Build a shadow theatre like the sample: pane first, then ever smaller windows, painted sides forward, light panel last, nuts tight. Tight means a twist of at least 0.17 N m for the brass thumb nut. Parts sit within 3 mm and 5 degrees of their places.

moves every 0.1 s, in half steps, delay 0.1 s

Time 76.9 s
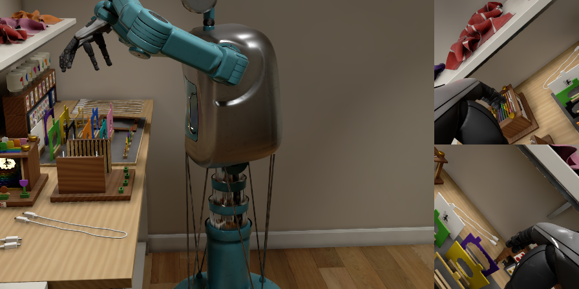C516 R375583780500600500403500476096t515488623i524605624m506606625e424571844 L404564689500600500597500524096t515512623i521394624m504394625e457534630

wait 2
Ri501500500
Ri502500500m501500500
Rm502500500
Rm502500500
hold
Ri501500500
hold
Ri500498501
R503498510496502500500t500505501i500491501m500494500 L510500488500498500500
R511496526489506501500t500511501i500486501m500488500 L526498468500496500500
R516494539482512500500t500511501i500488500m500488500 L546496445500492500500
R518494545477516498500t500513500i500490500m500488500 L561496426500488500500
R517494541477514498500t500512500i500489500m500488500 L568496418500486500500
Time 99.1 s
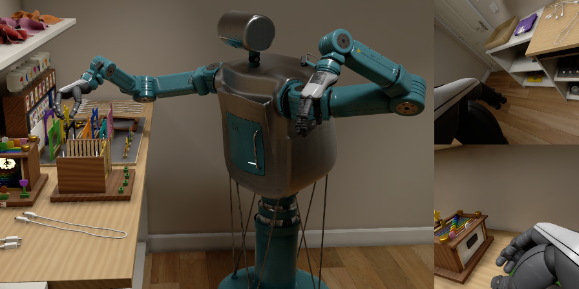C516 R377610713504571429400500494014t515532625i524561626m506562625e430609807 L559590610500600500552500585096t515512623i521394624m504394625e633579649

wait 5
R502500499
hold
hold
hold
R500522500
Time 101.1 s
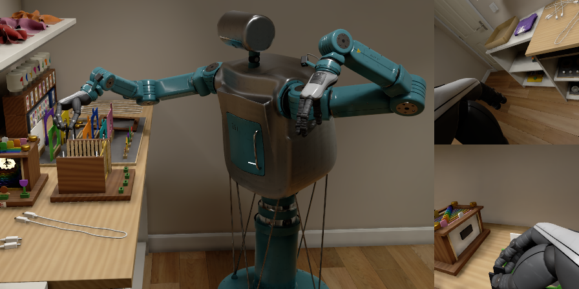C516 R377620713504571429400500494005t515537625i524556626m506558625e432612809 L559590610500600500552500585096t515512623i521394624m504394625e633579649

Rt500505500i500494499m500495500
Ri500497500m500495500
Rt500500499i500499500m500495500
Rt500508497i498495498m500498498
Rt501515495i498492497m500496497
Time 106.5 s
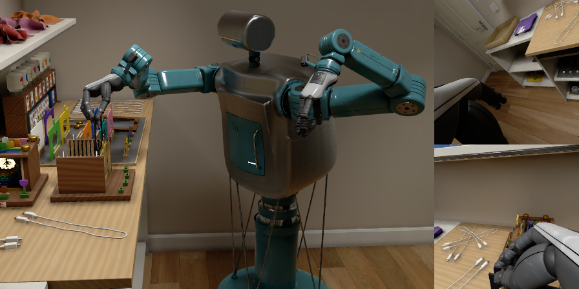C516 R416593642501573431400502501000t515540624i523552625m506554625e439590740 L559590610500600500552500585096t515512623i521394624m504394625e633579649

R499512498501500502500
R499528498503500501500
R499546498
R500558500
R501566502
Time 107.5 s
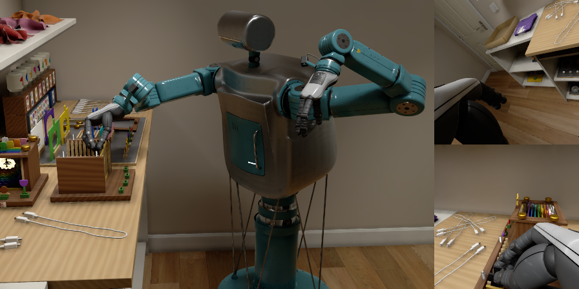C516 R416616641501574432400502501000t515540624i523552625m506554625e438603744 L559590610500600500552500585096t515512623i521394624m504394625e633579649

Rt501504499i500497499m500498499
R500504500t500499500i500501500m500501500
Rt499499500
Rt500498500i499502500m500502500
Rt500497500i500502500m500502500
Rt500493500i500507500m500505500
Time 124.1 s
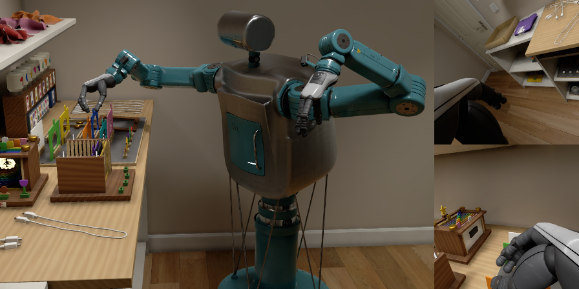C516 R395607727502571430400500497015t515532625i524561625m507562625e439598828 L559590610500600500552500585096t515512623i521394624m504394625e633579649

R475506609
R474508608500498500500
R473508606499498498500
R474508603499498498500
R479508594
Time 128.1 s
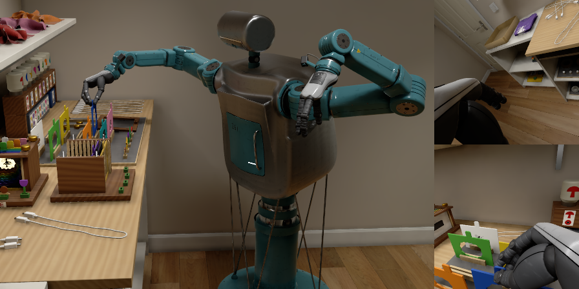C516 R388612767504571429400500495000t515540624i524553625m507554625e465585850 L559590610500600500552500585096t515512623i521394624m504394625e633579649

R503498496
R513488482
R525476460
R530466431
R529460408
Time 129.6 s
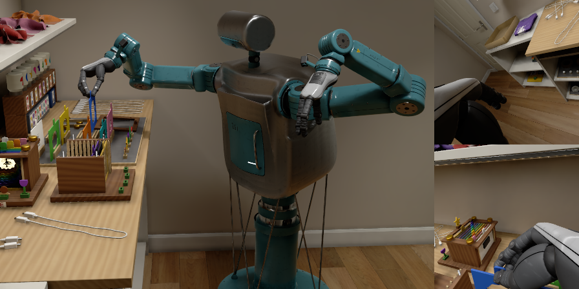C516 R400590704502573431400500497000t515540624i524553625m507554625e426594797 L559590610500600500552500585096t515512623i521394624m504394625e633579649

R522472390
R521472392501502502500e503466393
R521472392e513462394
R521474392e522464394
R523476392e531466394
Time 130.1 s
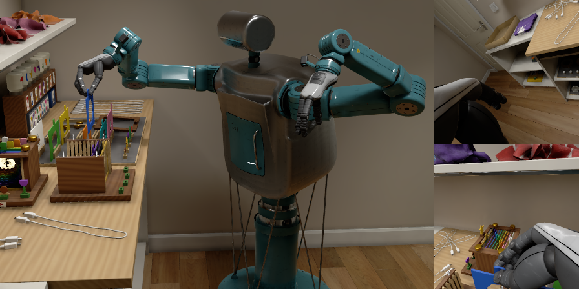C516 R405582671501573432400499497000t515540624i524553625m507554625e427586767 L559590610500600500552500585096t515512623i521394624m504394625e633579649

R521482392501502502500e539468401
R518498403e540478412
R516516422e533494433
R508528455e517510467
R502532483e502518495
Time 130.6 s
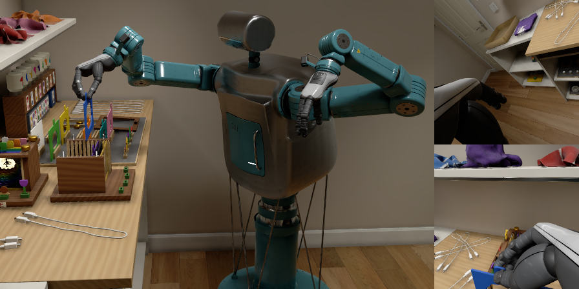C516 R409582650500574433400499498000t515540624i524553625m507554625e435582747 L559590610500600500552500585096t515512623i521394624m504394625e633579649

R499522498
hold
hold
R500500500
R500502500
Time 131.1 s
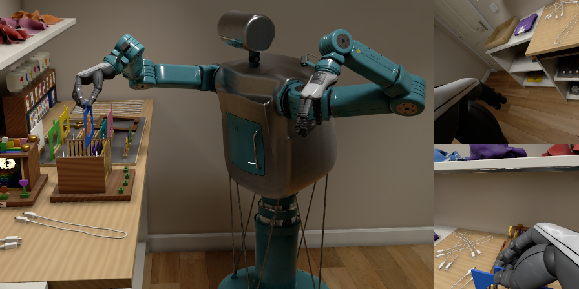C516 R409585649500574432400498498000t515540624i524553625m507554625e435583748 L559590610500600500552500585096t515512623i521394624m504394625e633579649

R501516502
R504528503
R501532502
R500528500
R500518500
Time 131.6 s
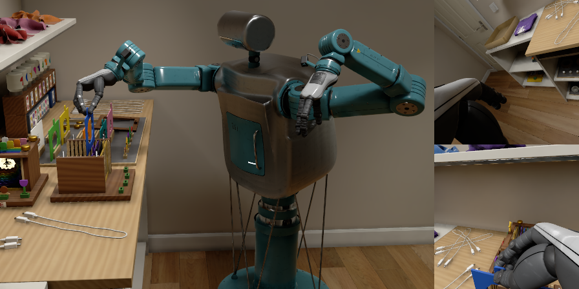C516 R409592649500574432400498498000t515540624i524553625m507554625e434587749 L559590610500600500552500585096t515512623i521394624m504394625e633579649

hold
hold
Rt502510497m499495498
R500502500
R500512500
R500526500
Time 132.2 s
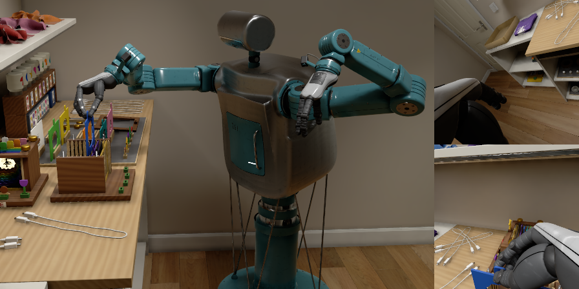C516 R410594649500574432400498498000t516540624i524553625m506554625e434589749 L559590610500600500552500585096t515512623i521394624m504394625e633579649

R500544500
R500558500
R500564500e495532512
R500566500e495532512
R502558499e497530508
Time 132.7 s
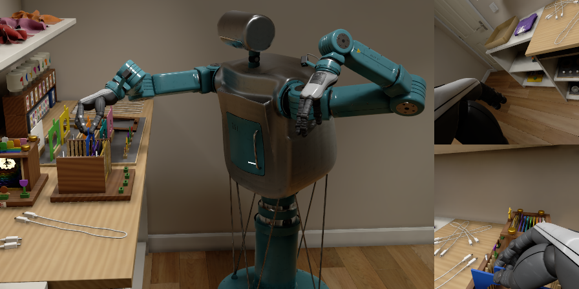C516 R410608649500574432400498498000t516540624i524553625m506554625e432597752 L559590610500600500552500585096t515512623i521394624m504394625e633579649

R500548500e498526505
R500532500
R501524502t502507497i498496498m500496498
R500512500t501502499i499498499m500499499
Rt500499500i500501500m500501500
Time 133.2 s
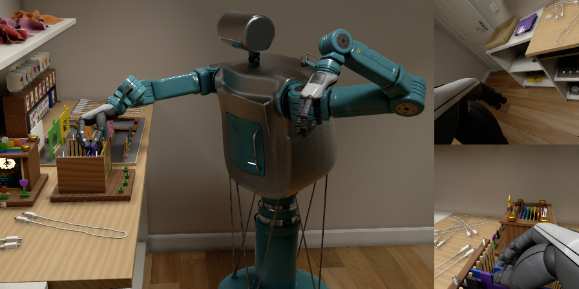C516 R410617649500574432400498498000t516539624i524553625m506554625e432602753 L559590610500600500552500585096t515512623i521394624m504394625e633579649

Rt500499500
Rt500498500i501502500m500502500
Rt500497500i500502500m500502500
Rt500494500i500505500m500505500
Rt500493501
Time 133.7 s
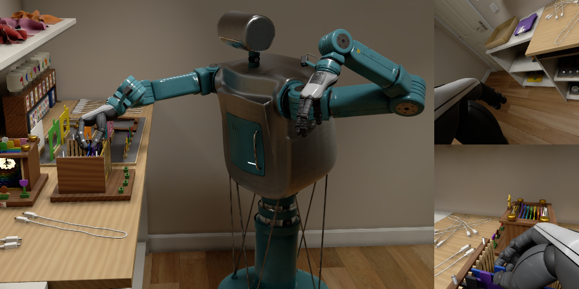C516 R409617649500574432400498498004t516538624i524557625m506558625e432602753 L559590610500600500552500585096t515512623i521394624m504394625e633579649

Rt500492501
Rt499492501
Rt499492501
hold
Rt500501500
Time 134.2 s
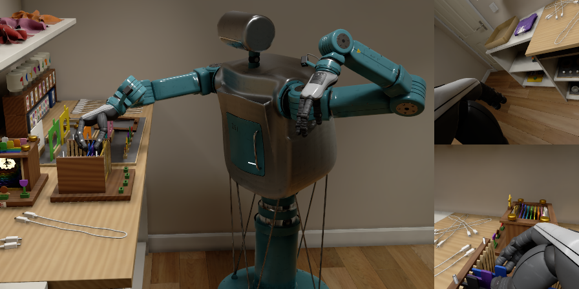C516 R410617649500574432400498498015t515530624i524560625m506561625e432602753 L559590610500600500552500585096t515512623i521394624m504394625e633579649

Rt500503500
hold
hold
hold
hold
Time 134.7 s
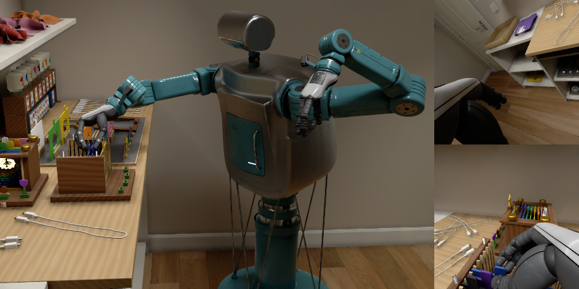C516 R410617649500574432400498498012t515533624i524560625m506561625e432602753 L559590610500600500552500585096t515512623i521394624m504394625e633579649

hold
hold
hold
R500482500
R501464502t500499500i500502500m500501500
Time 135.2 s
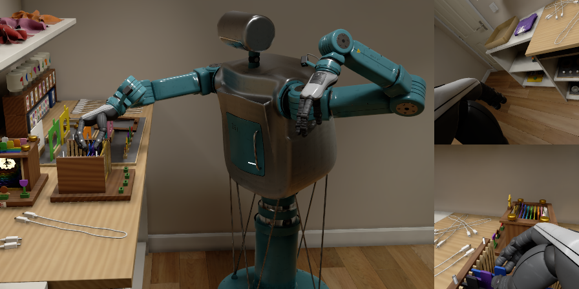C516 R410615649500574432400498498012t515533624i524560625m506561625e432601753 L559590610500600500552500585096t515512623i521394624m504394625e633579649

R500450509
R497448524
R493462560e477484552
R489480593497498499500e467502589
R488496612e467512607
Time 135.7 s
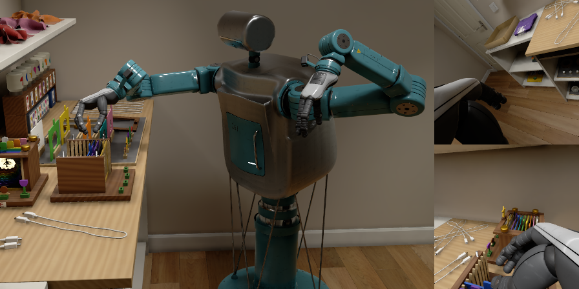C516 R409605661500573432400498498015t515532624i524562625m506562625e428597763 L560590610500600500552500585096t515512623i521394624m504394625e633579649

R487506615499498498500e476516611
R489508614499498498500e485516616
R489510614499498498500e495514617
R489512614499496498500e505512619
R489512614499496498500e515506625
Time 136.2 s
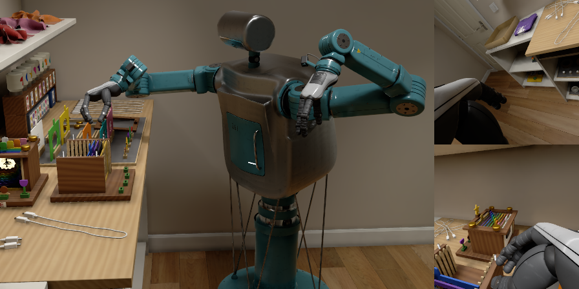C516 R406606691502572430400499496015t515532624i524562625m506562625e426601793 L559590610500600500552500585096t515512623i521394624m504394625e633579649

R489512614499498498500
R488510612499498498500
R490510607499498498500
R491508597
R493506573
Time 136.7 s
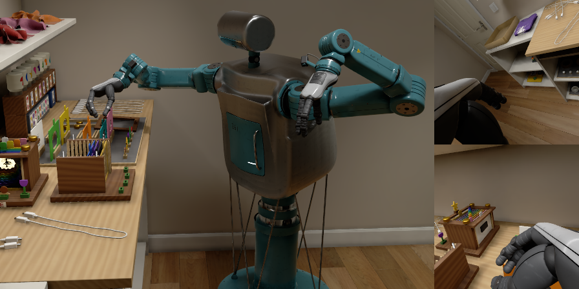C516 R404609722503571429400500495015t515532624i524562625m506562625e437599824 L559590610500600500552500585096t515512623i521394624m504394625e633579649

R494504546
R496502522
R499502507
hold
hold
R500520500
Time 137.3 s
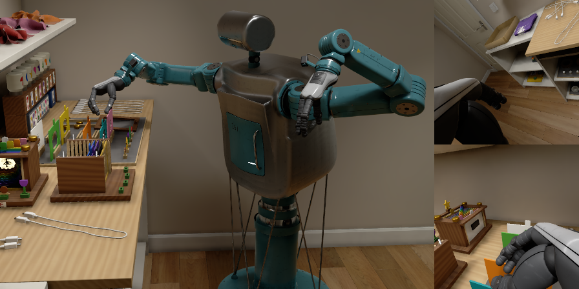C516 R404610727504571430400500495015t515532624i524562625m506562625e441598831 L559590610500600500552500585096t515512623i521394624m504394625e633579649

R500540500
R500546500
R500540500
R500524500
hold
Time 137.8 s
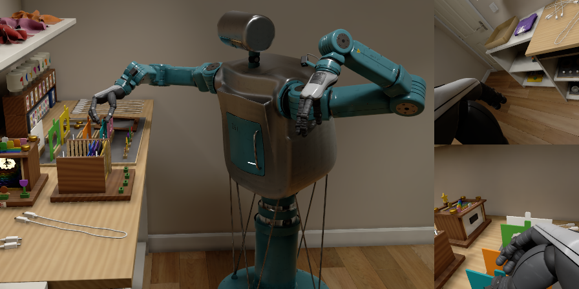C516 R404619726504571430400500494015t515532624i524562625m506562625e442600832 L559590610500600500552500585096t515512623i521394624m504394625e633579649

hold
Rt500503500i500497500m500497500
Rt500505500i500495500m500495500
R500500500t500505500m500495500
Rt500505500i499495500m500495500
Rt500504500i500495500m500495500
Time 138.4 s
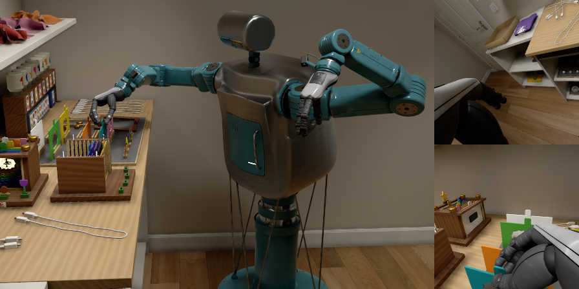C516 R404619726504571430400500495006t515537624i524557625m506557626e442600832 L559590610500600500552500585096t515512623i521394624m504394625e633579649

Rt500504500i500495500m500495500
R500498500i500495500m500499500
R500484500t500504498i499499499m500498498
R500468500t501508496i499498498m500497497
R500462500t501511496i498497498m499495497
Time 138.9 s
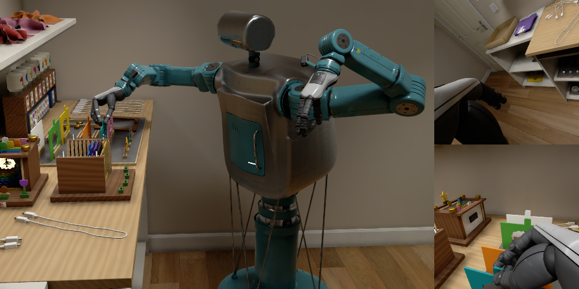C516 R404616727504571430400500495000t515539624i524554625m507554625e442599832 L559590610500600500552500585096t515512623i521394624m504394625e633579649

R500468500i499496498
R500482500
Rt501509497i499495498
R500498500
hold
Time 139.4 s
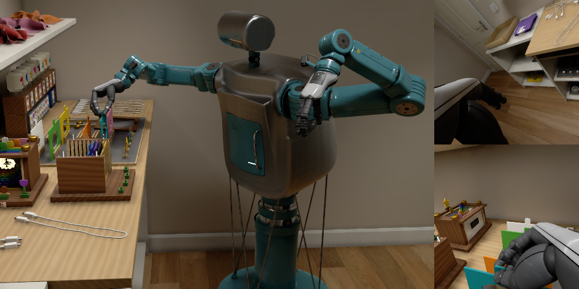C516 R404612727504571430400500495000t515540624i524554625m506554625e441598831 L559590610500600500552500585096t515512623i521394624m504394625e633579649

R500498496
R502486481
R501468463e472498458
R501450441
R504438424501500502500
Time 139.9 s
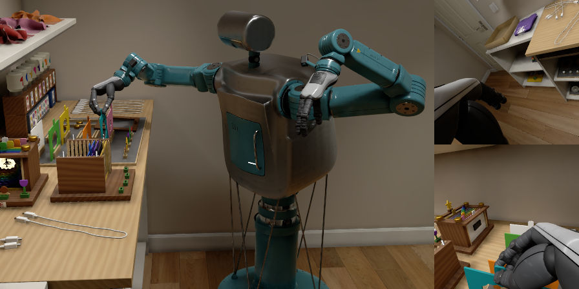C516 R404607721504571430400500495000t515540624i524554625m506554625e436598822 L559590610500600500552500585096t515512623i521394624m504394625e633579649

R504432417
R505432414499500503500
R504436412500500504500
R504442408500502504500e481464397
R506454402500502504500
